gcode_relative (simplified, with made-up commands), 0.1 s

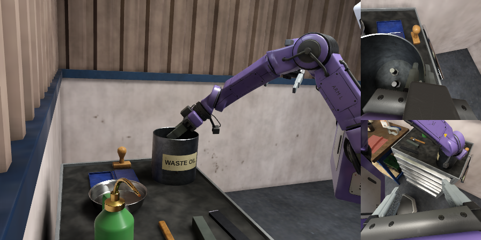R 339 -87 316, 16 73 -66, 99 -11 12, 94. L 654 142 120, 67 25 -70, 37 -93 3, 15. Camera 232 1030 405, 39 -89 -22, -91 -42 6

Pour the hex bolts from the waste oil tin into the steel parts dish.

T2 G91 G1 X0.0 Y0.0 Z0.0 A0.0 B0.0 C0.0 S0.3
